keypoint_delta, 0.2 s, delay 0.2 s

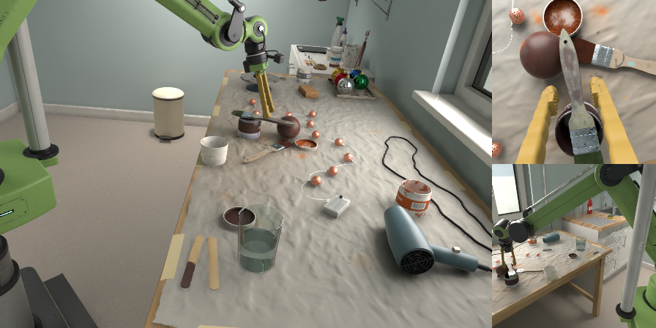R 104 426 1164, 29 95 -8, -29 1 -96, 41. Camera 530, 3 48 88, 100 -7 0

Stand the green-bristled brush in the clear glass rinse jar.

R509526498498501495500501503
